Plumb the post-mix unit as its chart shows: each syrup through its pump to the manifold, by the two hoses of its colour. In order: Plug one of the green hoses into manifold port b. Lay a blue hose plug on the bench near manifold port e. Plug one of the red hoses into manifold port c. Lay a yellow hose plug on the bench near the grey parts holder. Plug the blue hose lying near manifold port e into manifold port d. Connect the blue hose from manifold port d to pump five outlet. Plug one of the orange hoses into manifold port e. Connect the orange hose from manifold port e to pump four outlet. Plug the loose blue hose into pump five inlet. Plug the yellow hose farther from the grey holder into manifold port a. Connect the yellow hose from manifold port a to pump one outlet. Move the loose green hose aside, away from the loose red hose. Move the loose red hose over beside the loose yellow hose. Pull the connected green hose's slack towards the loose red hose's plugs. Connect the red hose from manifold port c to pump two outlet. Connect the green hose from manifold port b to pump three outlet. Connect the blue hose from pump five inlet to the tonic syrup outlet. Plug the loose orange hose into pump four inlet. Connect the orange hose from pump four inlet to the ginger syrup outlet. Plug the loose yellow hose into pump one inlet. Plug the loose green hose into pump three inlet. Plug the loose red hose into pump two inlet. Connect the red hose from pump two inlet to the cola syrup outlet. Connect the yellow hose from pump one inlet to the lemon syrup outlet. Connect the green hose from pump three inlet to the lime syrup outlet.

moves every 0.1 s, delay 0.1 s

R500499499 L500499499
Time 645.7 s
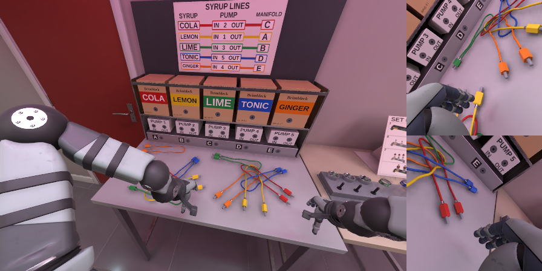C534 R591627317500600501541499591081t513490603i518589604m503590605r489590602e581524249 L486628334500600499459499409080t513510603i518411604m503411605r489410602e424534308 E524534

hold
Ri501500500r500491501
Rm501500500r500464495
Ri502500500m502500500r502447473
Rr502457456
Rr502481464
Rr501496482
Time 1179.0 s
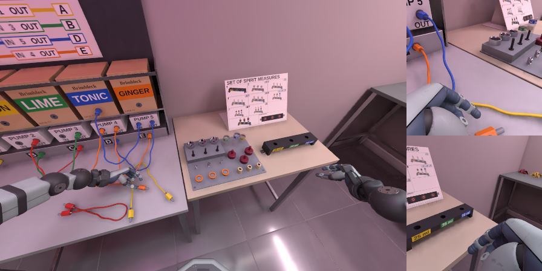C544 R603613320464577553583500556017t513519605i513560605m506536562r491534556e621594223 L428651329569568475482482403016t513481605i513440605m506464562r492466556e374572261 E500545

L500517498
L500513499
L500509499
L500505499
L500502499
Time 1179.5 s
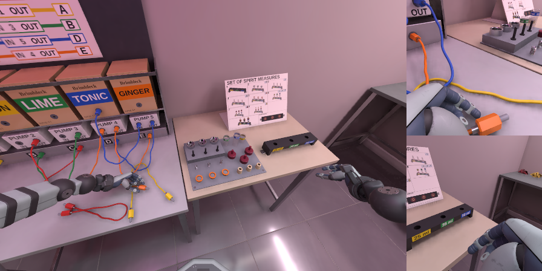C544 R603613320464577553583500556017t513519605i513560605m506536562r491534556e621594223 L428658329569568475482483403016t513481605i513441605m506464562r492466556e376575265 E500545

hold
hold
Lt500496500i499503500
Lt500494500i500504500
Li500505500
Lt500495500i500505500
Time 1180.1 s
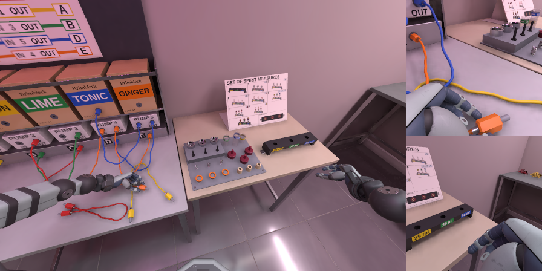C544 R603613320464577553583500556017t513519605i513560605m506536562r491534556e621594223 L428658329569568476482484403010t513477605i513444605m506464562r492466556e376575265 E500545

Lt500495500i500505500
Lt500493498i500506498
Lt502479493i503519493m500500498r500500498
Lt504469485i506530485m500500497
L500497499t503474489i505525489r500500497
L500491499t501483494i502517494m500500497
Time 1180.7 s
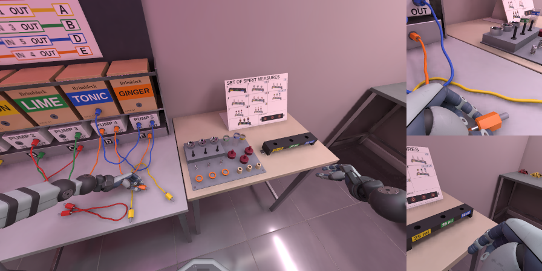C544 R603613320464577553583500556017t513519605i513560605m506536562r491534556e621594223 L428658329569568475482483403004t513473605i513448605m506464560r491466554e376575265 E500545

L500485499t501484495i503516495r500500498
L500481499t501485495i503515495m500500497r500500498
L500482500t501486495i502514495r500500498
L500486500t501487496i501513496m500500497r500500498
L501491499t501489496i501512496r500500498
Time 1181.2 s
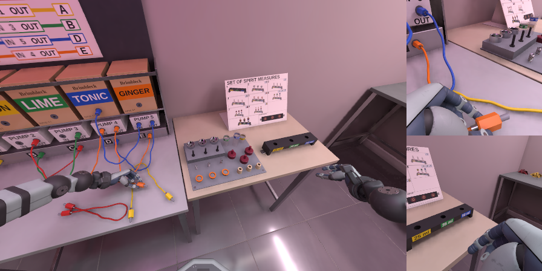C544 R603613320464577553583500556017t513519605i513560605m506536562r491534556e621594223 L428651329569568475482483403004t512473605i513447606m506464556r492466551e375573262 E500545

Li502511497m500500498r500499498
Lt501489497m500499498r500499498
Lt501488497i502512496
Lt502487496i502514495r500499499
L500495499498498499500i502513495r500499499
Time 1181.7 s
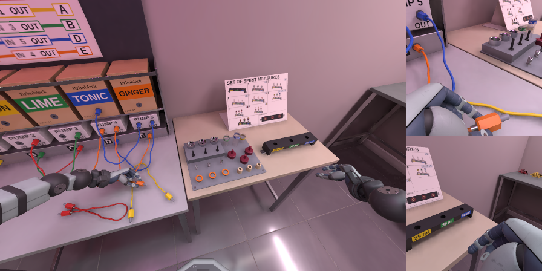C544 R603613320464577553583500556017t513519605i513560605m506536562r491534556e621594223 L428649329569568475482483403005t512473604i513447606m506463553r492465548e374572261 E500545

L501488498495494499500t502487496i502512496
L502480497492490498500
L502475497490486498500t501485495i502514495
L502473497490484497500i502515495
L502472499490483497500t502485495
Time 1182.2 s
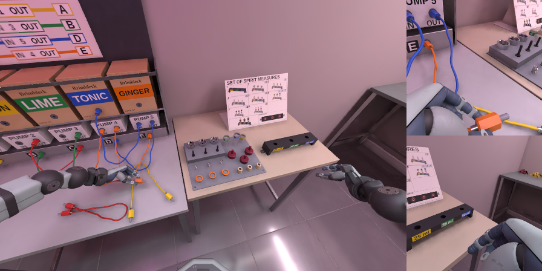C544 R603613320464577553583500556017t513519605i513560605m506536562r491534556e621594223 L429642329574564478495473404005t512473605i513448605m506463553r491464547e373572255 E500545

L502472501492482497500
L503472503494481498500
L503473504495481499500
L502473506496481499500
L502473507498481499500
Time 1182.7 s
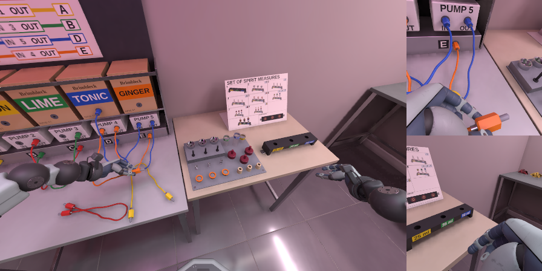C544 R603613320464577553583500556017t513519605i513560605m506536562r491534556e622594223 L430627331581559497526459412005t512473604i513447605m506463553r491464547e371573247 E500545

L503474508499480500500
L503474509499480501500
L503474510499480501500
L503475511499480501500
L503476512499480501500
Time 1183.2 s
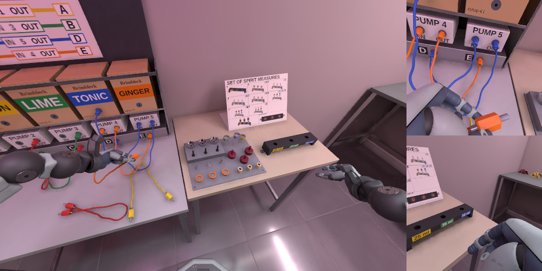C544 R603613320464577553583500556017t513519605i513560605m506536562r491534556e622594223 L431613337577559525556457429005t512473604i513447605m506463553r491464547e372568250 E500545

L502478513498480500500t502486496i502514495e513469525
L501479516498480499500
L501483519498480499500
L499485522497480499500
L498488525497480498500
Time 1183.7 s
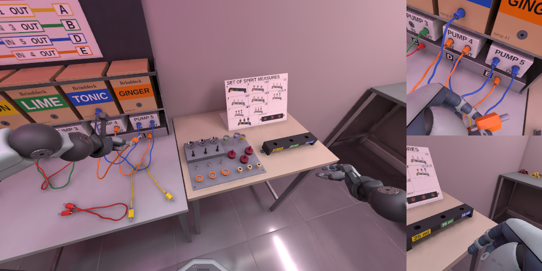C544 R603613320464577553583500556017t513519605i513560605m506536562r491534556e621594223 L432602346563561549578456456005t512473605i513447605m506463553r491464547e380551263 E500545

L497491529497480497500
L496494532497481496500t502487496i502513496
L494497534497481495500
L493499536497480495500
L493499537498480495500t502488496
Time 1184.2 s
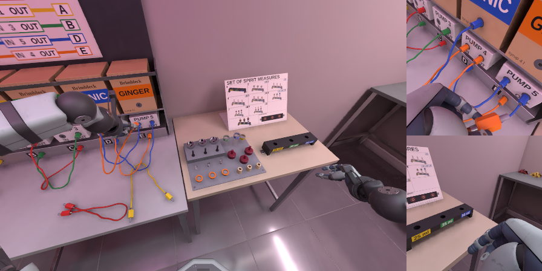C544 R603613320464577553583500556017t513519605i513560605m506536562r491534556e621594223 L430598362547561564585450485005t512473605i513447605m506463553r491464547e395539279 E500545

L494499536499482495500t503486495i503515495
L493500536499484495500t503484494i503517494
L492502533500487496500t503481493i503519492
L492504528500493498500t504477491i504524490
L493505522500497499500t505474488i505527487
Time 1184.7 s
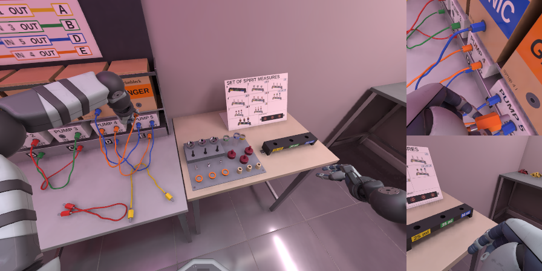C544 R603613320464577553583500556017t513519605i513560605m506536562r491534556e621594222 L425598384528560575579441517004t512472604i513447606m506463553r491464547e413540294 E500545

L495504515t504480492i504521491
L497502507t503487496i503514495
L498500502i502515495
hold
Li502514495
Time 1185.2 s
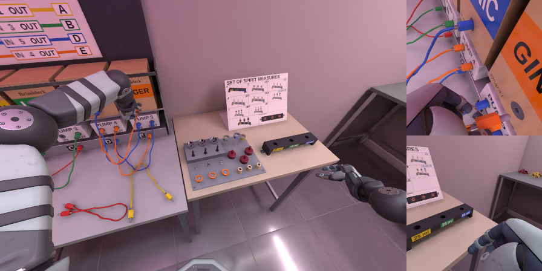C544 R603613320464577553583500556017t513519605i513560605m506536562r491534556e621594222 L424600392527560575578441519005t512473604i514447606m506463553r491464547e419544298 E500545

hold
hold
hold
L498500498
hold
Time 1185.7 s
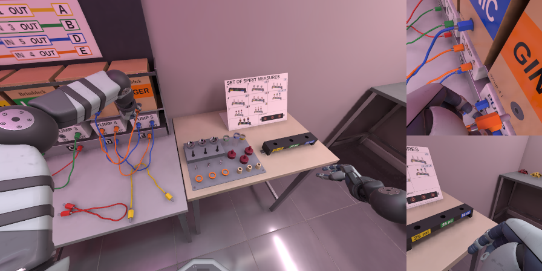C544 R603613320464577553583500556017t513519605i513560605m506536562r491534556e621594222 L424601392527560575578441519005t512473604i514447605m506463553r491464547e419544299 E500545

hold
hold
hold
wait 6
L499500501500498500500
L499500503499496500500
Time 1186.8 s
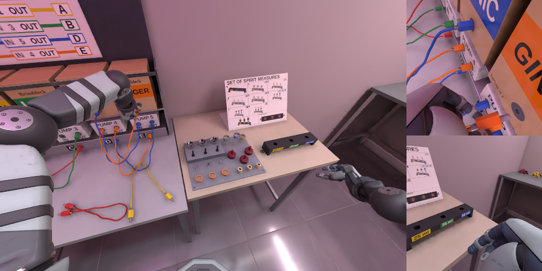C544 R603613320464577553583500556017t513519605i513560605m506536562r491534556e621594222 L423601392527560575578441519005t512473604i514447605m506463553r491464547e419544298 E500545

L499501505499495500500t503485495
L499501506499495500500
L499502504499496499500
L499500502
L498500502500499500500i501515495
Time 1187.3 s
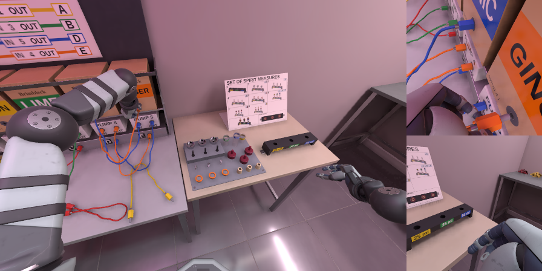C544 R603613320464577553583500556017t513519605i513560605m506536562r491534556e621594222 L423601395521561576576441526005t512473604i514447606m506463553r491464547e426546302 E500545

L498499503
L498499503501498500500
L498500502503497501500
L498501501504497501500
L498501501505497501500t505484495i503516494
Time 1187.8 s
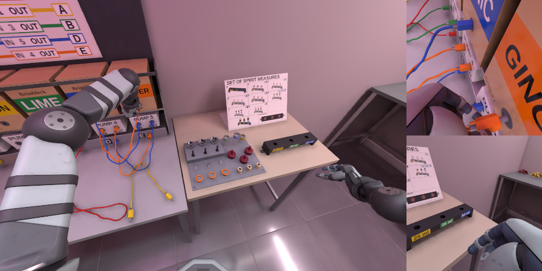C544 R603613320464577553583500556017t513519605i513560605m506536562r491534556e621594222 L423601397518560578576441528005t511472604i513447606m506463553r491464547e429548304 E500545

Lt505482494i503519493
Lt504479492i504521491
L498499501501499500500t504477491i505524490
Lt505474489i505526488
Lt506471487i506529486
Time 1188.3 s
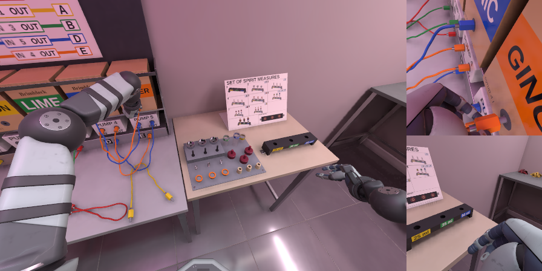C544 R603613320464577553583500556017t513519605i513560605m506536562r491534556e621594223 L423602398516557581576440527004t511472604i513447605m506463553r491464547e428548304 E500545

Lt507467483i507533482
L499499501502498501500t510457471i511542469
L499499501505496501500t510456469i511543467
L500499502507495501500i511544466
L500498503508494502500t511458469
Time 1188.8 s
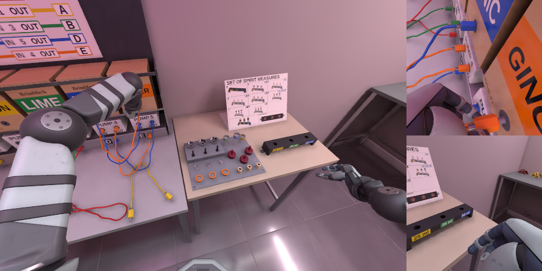C544 R603613320464577553583500556017t513519605i513560605m506536562r491534556e621594223 L423601398513554583575440528002t509469603i513446605m506463553r491464547e428548304 E500545

L500498504509493502500
L500498505510493502500
L500497507507496502500t512462472
L499496509504498501500
L498495510
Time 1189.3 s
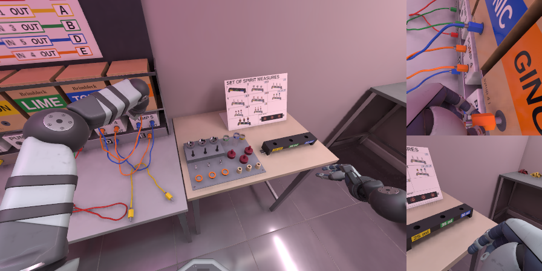C544 R603613321464577553583500556017t513519605i513560605m506536562r491534556e621594224 L423601400502543590575439527000t508464601i512441606m506463553r491464548e429549305 E500545

L499495510
L499496511
L499496512
L498496512
L497495512t511468474i513554465
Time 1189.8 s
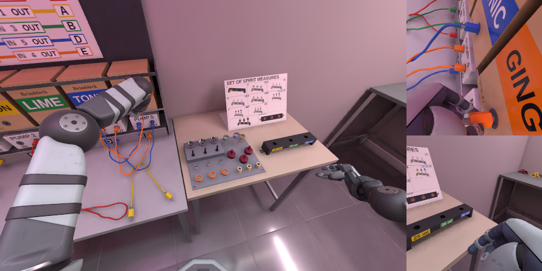C544 R602613321464576553583500556017t513519605i513560605m506536562r491534556e621594224 L424600403501543590574439528000t508461600i512437606m506463553r492464548e433551307 E500545

L498496511
L498495510
L497495510t511470476
L497495510
hold
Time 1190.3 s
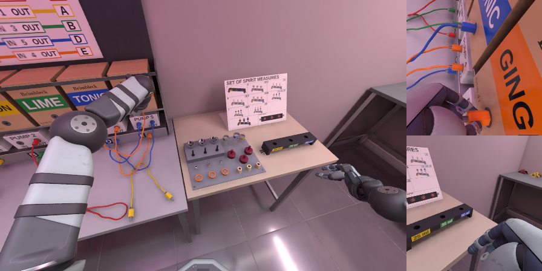C544 R602613321464576553583500556017t513519605i513560605m506536562r491534556e621594224 L424599404501544590574439529000t508458599i511435605m506463553r492464548e435552308 E500545

hold
L495500505t511472479i513555468
L493503500t509481488i510548478m500500502r500501501
L492505498502501500500t505503501i504526494m500501506r500502505
L493506497t504519504i502506500m500502507r500501506
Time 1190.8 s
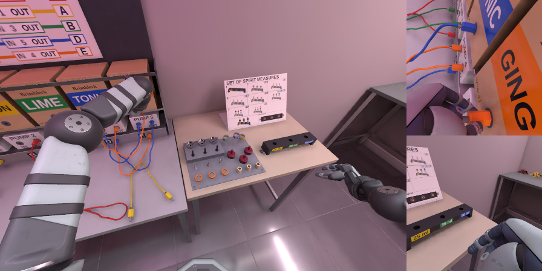C544 R602613321464576553583500556017t513519605i513560605m506536562r491534556e621594224 L423599404501543590574439528000t509459600i511435605m506463553r492464548e432551307 E500545

L495504498t504518503i501500500m499501506r500501505
L498500498t503516502m499501503r500500506
L502495491499501500500t501508501m500500502r500500506
L504490483497503499500t500501500m500499501r500500505
L505486475496506499500m500499501
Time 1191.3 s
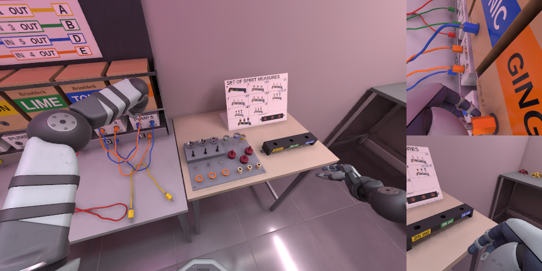C544 R603613320464577553583500556017t513519605i513560605m506536562r491534556e621594222 L423600400502543590575439527018t513483605i513441605m505465561r492466556e428549304 E500545

L506484469495509499500m500499501r500500499
L507488468495514500500r500500498e468486480
L508494471496519502500r500500498
L507499475497520503500
L507501478498520503500r500500499
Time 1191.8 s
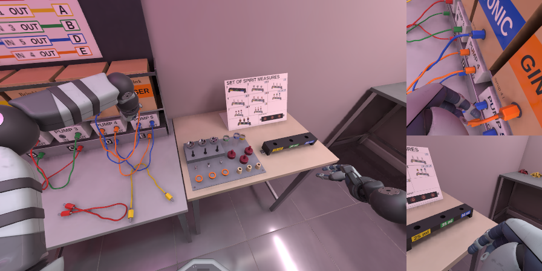C544 R603613320464577553583500556017t513519605i513560605m506536562r491534556e621594223 L427595386521550584580441515017t513482604i513440605m505464562r492466556e413540294 E500545

L506501480498521503500
L506500480499521503500
L505500480499521503500
L504500481500521503500
L503500482500520503500
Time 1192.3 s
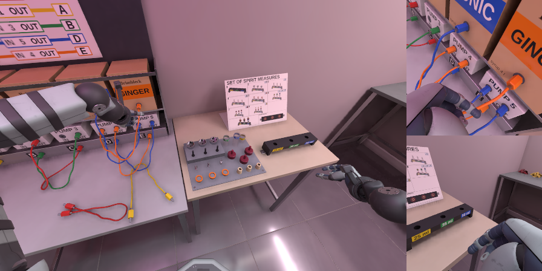C544 R603613320464577553583500556017t513519605i513560605m506536562r491534556e621594222 L432595375545554571583446488017t513482604i513440605m505463562r492466555e399540283 E500545

L503500482500520503500
L504499482501521503500
L504499482501521503500
L504499482501520503500
L504500484501519503500
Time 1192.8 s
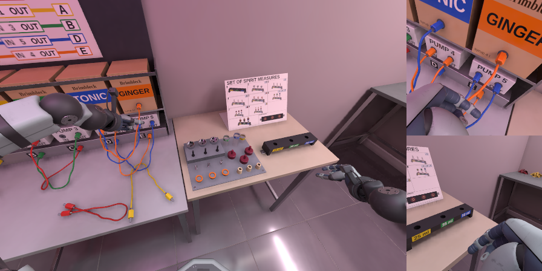C544 R603613320464577553583500556017t513519605i513560605m506536562r491534556e621594223 L435596364567557547574452454017t513482604i513440605m505463562r492466555e388544273 E500545

L502499490501512501500
L501499496500505500500
L500499499500501500500
L500500499
hold
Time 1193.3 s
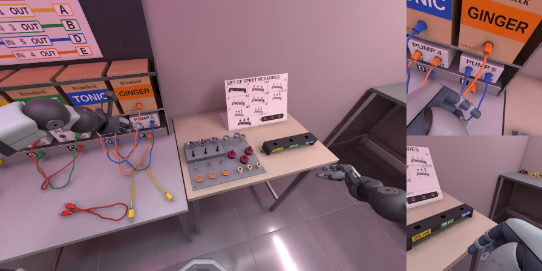C544 R603613320464577553583500556017t513519605i513560605m506536562r491534556e621594223 L436595360573559535565454440017t513482604i513440605m505463562r492466555e384547269 E500545

L500499497500501500500
L501499492501508501500
L503499486502516502500
L504499483502520502500
L505499482502521502500
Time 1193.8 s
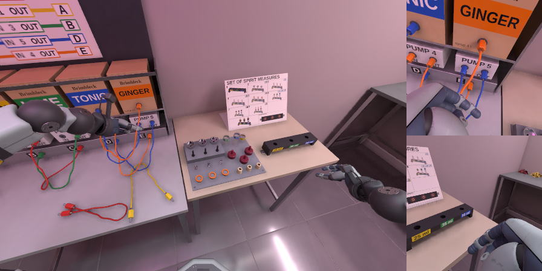C544 R603613320464577553583500556017t513519605i513560605m506536562r491534556e621594223 L437596357576559527559456432017t513482604i513440605m505463562r492466555e382548267 E500545

L505500482502521503500
L505500483503520502500
L506499483503520502500
L506499483502521502500e497507498
L505499483503521501500e498506499
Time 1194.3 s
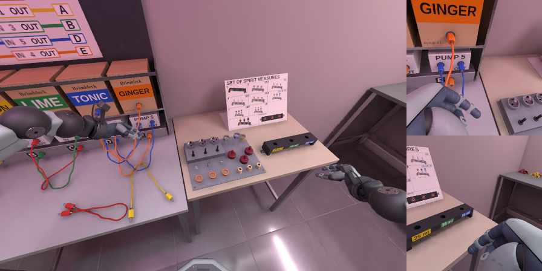C544 R603613320464577553583500556017t513519605i513560605m506536562r491534556e621594223 L440596347578562500530461413017t513482604i513440605m505463562r492466555e379552263 E500545

L505501483503520501500
L506501482503521501500
L506503482503521500500
L506507483503520500500
L506512483503520500500
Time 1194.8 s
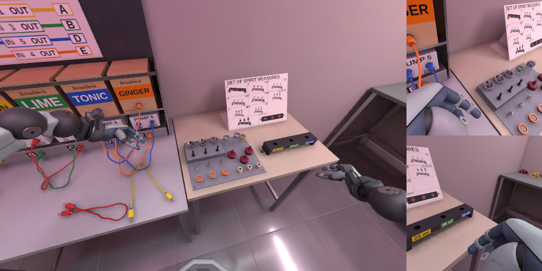C544 R603613320464577553583500556017t513519605i513560605m506536562r491534556e621594223 L444596337572564473494467406017t513482604i513440605m505463562r492466555e378553262 E500545

L506520484503520500500
L506528486503519500500
L504536489502516500500
L503541492502512500500
L502543493502510500500
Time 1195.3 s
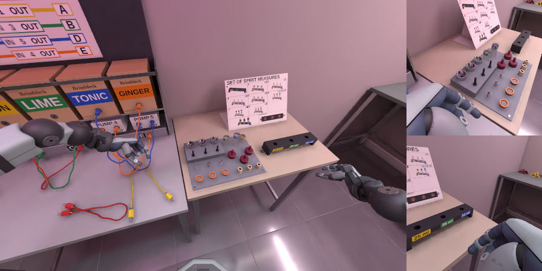C544 R603613320464577553583500556017t513519605i513560605m506536562r491534556e621594223 L446609329559566453462472412017t513482604i513440605m505463562r492466555e379555266 E500545

L502544494501509500500
L502544494501509499500
L502544494502509499500
L502544494502509500500e509517520
L502542494502509500500e510518520
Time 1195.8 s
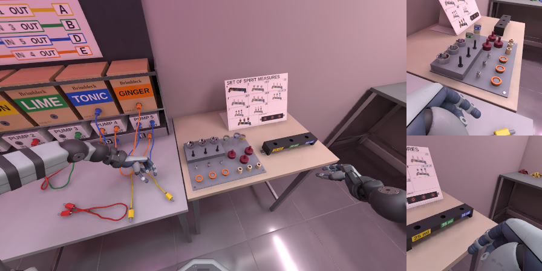C544 R603613320464577553583500556017t513519605i513560605m506536562r491534556e621594223 L447633326550567445446474420017t513482604i513440605m505463562r492466555e383561275 E500545

L502533495501507499500e510515517
L501523496501505500500e508512512
L500511497e504505506
Le502502502
L500499499500500500500
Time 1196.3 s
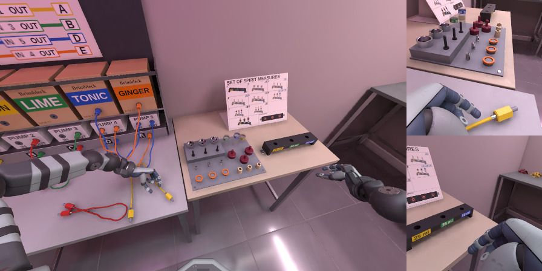C544 R603613320464577553583500556017t513519605i513560605m506536562r491534556e621594222 L448649323543568440437476426017t513482604i513440605m505463562r492466555e387568282 E500545

hold
L501499499
L508501497
L516502494500500499500
L523504492
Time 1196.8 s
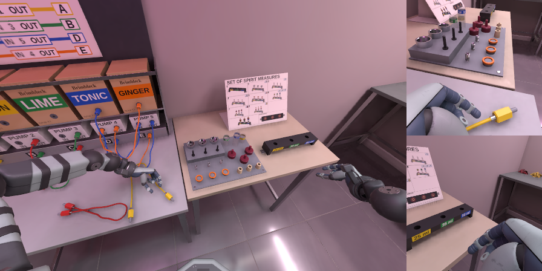C544 R603612320464577553583500556017t513519605i513560605m506536562r491534556e621594223 L449649323543568440437476426017t513482604i513440605m505463562r492466555e387568283 E500545

L526505492
L519509494
L510513497
L503514499
L500513499
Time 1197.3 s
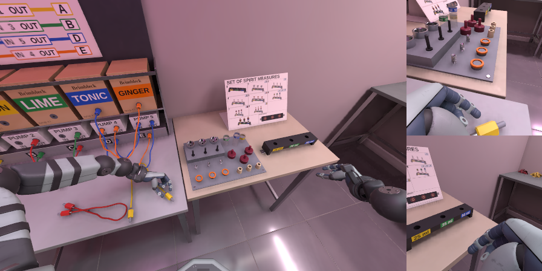C544 R603613320464577553583500556017t513519605i513560605m506536562r491534556e621594223 L459653320544567440437476427017t513482604i513440605m505463562r492466555e389570286 E500545

L499511498
L499507499
L499503499
L499502498499500500500i499499500
hold
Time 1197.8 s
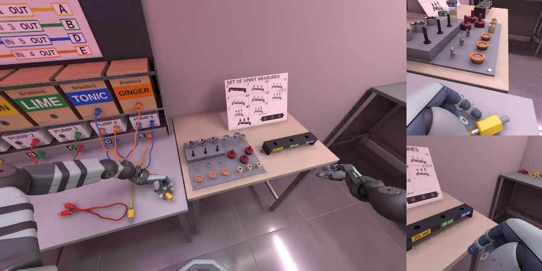C544 R603612320464577553583500556017t513519605i513560605m506536562r491534556e621594223 L460657321544567441436477426016t513482604i514442605m505463562r492466555e391573288 E500545

hold
Lt500498500i499499500
Lt500495500i499503500
Li500507500
Lt500495500i500506501
Lt500496500
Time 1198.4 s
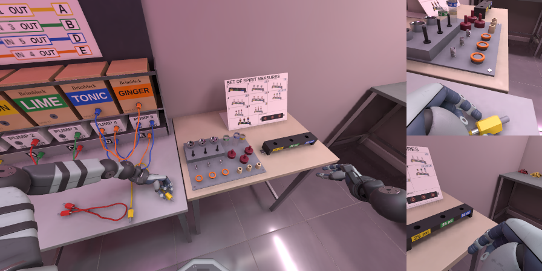C544 R603613320464577553583500556017t513519605i513560605m506536562r491534556e621594223 L460658320544567440436476426011t513478604i513445605m505463562r492466555e391573288 E500545

L499501498t500495499i500503499
Lt501483494i502515494m500500498r500500498
Lt503472488i504525487m500500497
L499499498t503469486i505528485r500500497
L500494498t503469485i505529484m500500497
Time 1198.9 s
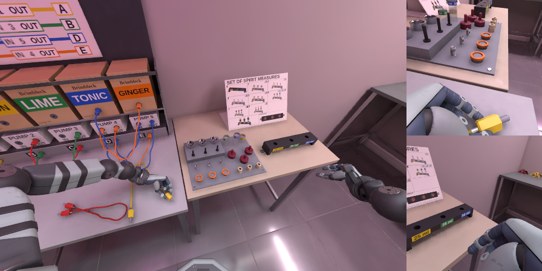C544 R603612320464577553583500556017t513519605i513560605m506536562r491534556e621594223 L460658320544567440437476427006t513475604i514449605m505463561r492466554e391573288 E500545

L500488498t503472488i505526487r500500498
L501483497t503480492i503519492m500500497r500500498
L501481496t503486496i502513496r500500498
L501483497500500499500m500500497r500500498
L500488498i500513495r500500498
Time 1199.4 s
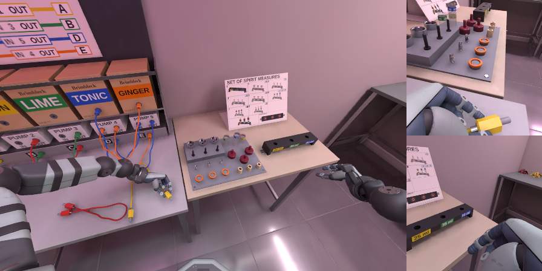C544 R603612320464577553583500556017t513519605i513560605m506536562r491534556e621594223 L460652319544567440437476427005t512474604i516449605m505463557r492466551e389569285 E500545

L500494498m500500498r500499498
L500498498
Lm500499498r500499499
hold
hold
Lr500499499
